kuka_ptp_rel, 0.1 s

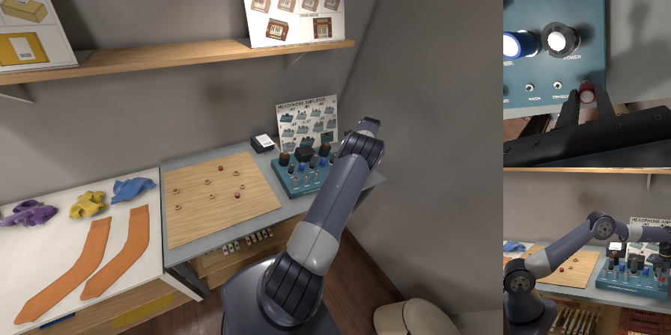R joints 58 67 32 0 81 -65, 405 -553 953, -1 0 -100, 13 -99 0, 25. Torso joints 540. Base. Camera 16 121 1567, 65 -26 -72, -37 -93 0

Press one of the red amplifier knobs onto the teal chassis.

PTP_REL {A1 -0.01, A2 0.06, A3 0.11, A4 0.00, A5 -0.16, A6 0.01}
GRIP(13.9)
